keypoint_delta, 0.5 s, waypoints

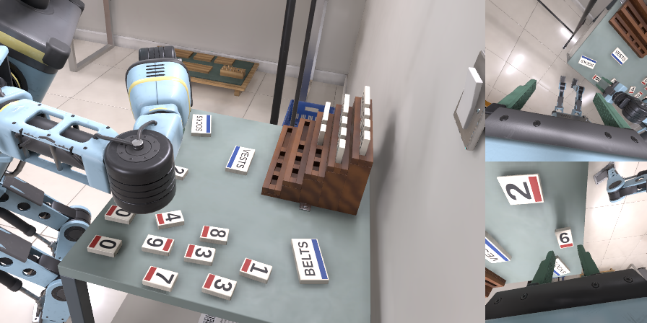R -131 532 877, 5 93 37, -99 0 13, 43. L -115 210 1114, 0 100 0, 21 0 -98, 110. Base. Camera 594, 5 58 82, 100 -8 0

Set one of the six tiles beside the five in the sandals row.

R499547501502502497503502500 L500500500 B500500500
